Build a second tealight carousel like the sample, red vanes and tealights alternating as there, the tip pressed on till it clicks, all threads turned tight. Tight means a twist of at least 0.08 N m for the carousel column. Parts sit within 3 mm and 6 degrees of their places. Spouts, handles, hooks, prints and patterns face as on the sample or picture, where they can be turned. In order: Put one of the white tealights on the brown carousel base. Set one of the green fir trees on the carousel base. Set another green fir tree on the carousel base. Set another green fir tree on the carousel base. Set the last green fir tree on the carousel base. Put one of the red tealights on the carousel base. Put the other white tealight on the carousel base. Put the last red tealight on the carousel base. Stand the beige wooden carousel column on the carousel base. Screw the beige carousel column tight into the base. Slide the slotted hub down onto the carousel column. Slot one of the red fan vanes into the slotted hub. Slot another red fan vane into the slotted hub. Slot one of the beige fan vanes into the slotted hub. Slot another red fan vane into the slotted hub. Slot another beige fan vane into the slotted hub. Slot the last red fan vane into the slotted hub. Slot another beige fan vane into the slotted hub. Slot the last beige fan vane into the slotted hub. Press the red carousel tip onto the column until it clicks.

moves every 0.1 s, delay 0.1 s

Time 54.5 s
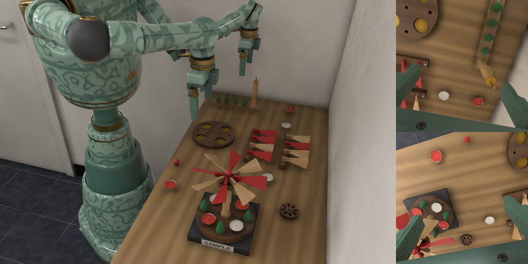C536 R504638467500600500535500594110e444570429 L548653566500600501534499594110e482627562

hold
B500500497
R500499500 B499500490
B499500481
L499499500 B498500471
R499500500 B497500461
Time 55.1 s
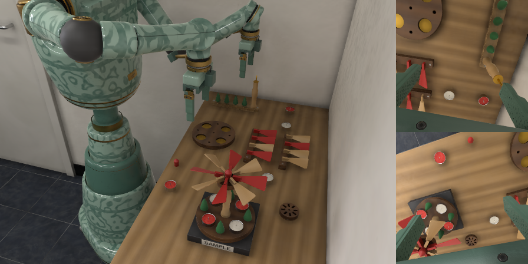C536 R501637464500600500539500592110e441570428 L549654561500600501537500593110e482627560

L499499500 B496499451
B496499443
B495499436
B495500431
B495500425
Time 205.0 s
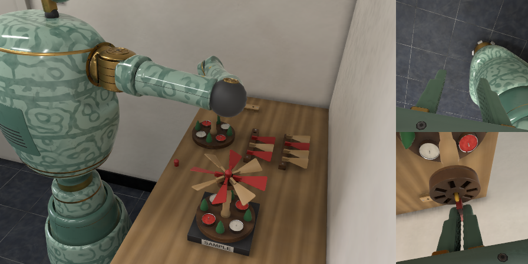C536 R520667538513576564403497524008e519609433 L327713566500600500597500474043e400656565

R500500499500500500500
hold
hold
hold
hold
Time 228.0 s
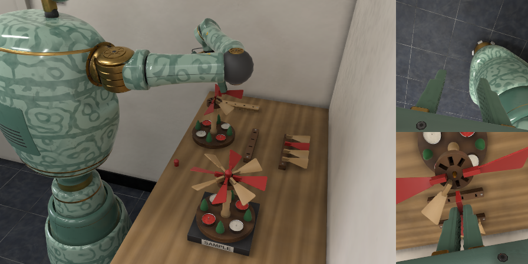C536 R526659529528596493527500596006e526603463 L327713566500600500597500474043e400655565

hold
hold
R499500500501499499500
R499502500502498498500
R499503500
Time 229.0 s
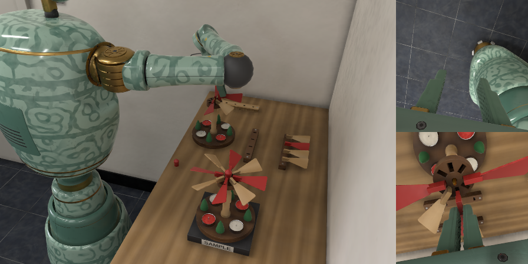C536 R526663529529595496525496597006e526604462 L327713566500600500597500474043e400655565

R499505500
R499505500
R499506500
R499507500
R499509500
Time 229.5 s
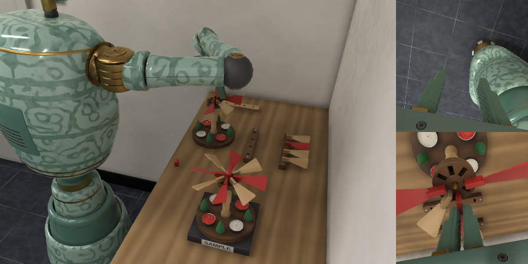C536 R526665529530595496525496597006e526605462 L327713565500600500597500474043e400655565

R499510500
R499509500
R499508500
R499508500
R499509500
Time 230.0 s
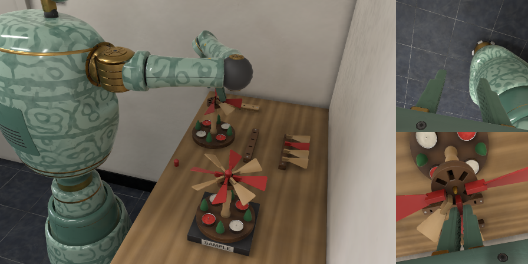C536 R526667529531595496525496597006e526606462 L327713565500600500597500474043e400655565

hold
R500500500500500500500
R499500500500500501500
hold
hold
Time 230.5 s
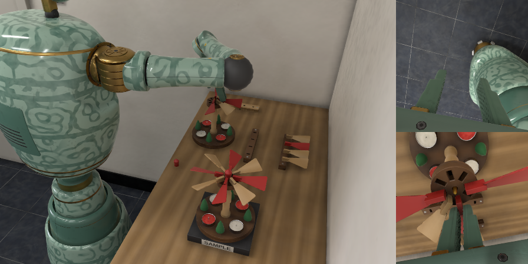C536 R526667529530595496525496597006e526606462 L327713566500600500597500474043e400656565

hold
hold
R499500500500500501510
R498501499500500501504
hold
R500500500
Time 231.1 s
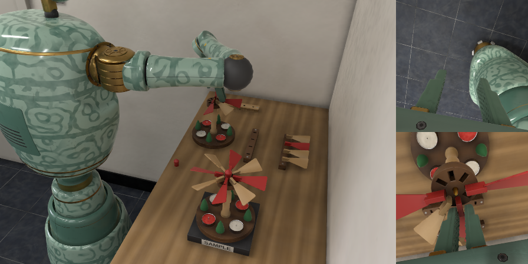C536 R525668529530595496525496597010e526607462 L327713566500600500597500474043e400655565

R500499500500500500497
hold
R500500500500500500503
hold
hold
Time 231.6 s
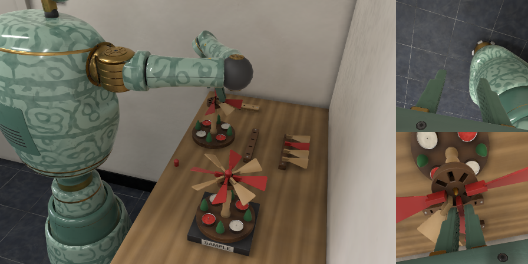C536 R526668529530595496525496597010e526606462 L327713566500600500597500474043e400655565

R502487499
R507475498499500500500
R519473497
R532481495499501499500
R546492493
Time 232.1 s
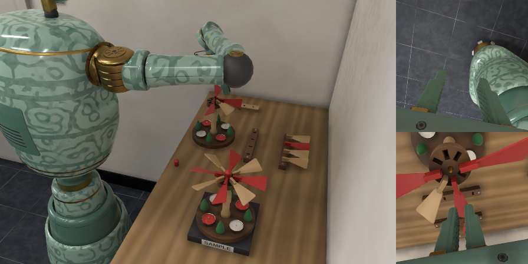C536 R531659529530595495525497597010e526603460 L327713566500600500597500474043e400655565

R555502491499501499500
R560509490499502498500
R561513490499502498500
R560516491499501498500
R558517491499501498500
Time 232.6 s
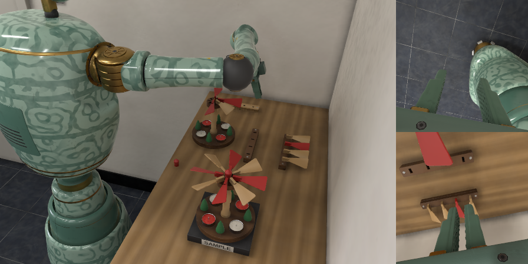C536 R560662523531595493528498596010e526604457 L327713566500600500597500474043e400655565

R553522491499501498500
R547528493499501498500
R539534494499500498500
R530538495499500498500
R521544497499501498500
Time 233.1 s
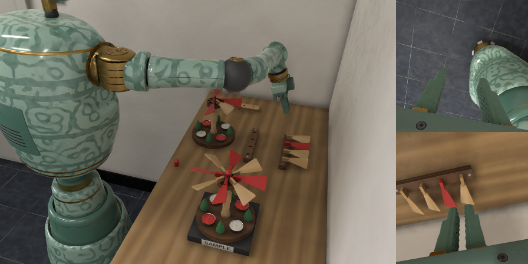C536 R585676519533594490529500596010e526610465 L327713566500600500597500474043e400655565

R515547498
R508543499500501498500
R503535499
R499521501
hold
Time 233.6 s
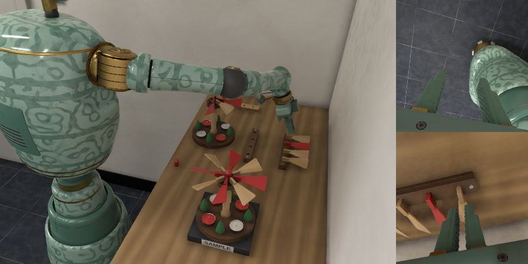C536 R591696518535593488531500595010e524621474 L327713566500600500597500474043e400655565

hold
hold
R502503499500500499508
R504507499
R503509499
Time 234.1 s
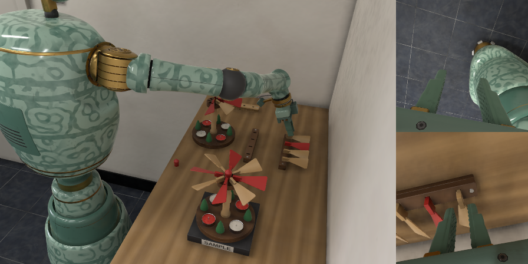C536 R591698518536593489531500595018e524622475 L327713566500600500597500474043e400655565

R501507500
hold
R499501500
hold
hold
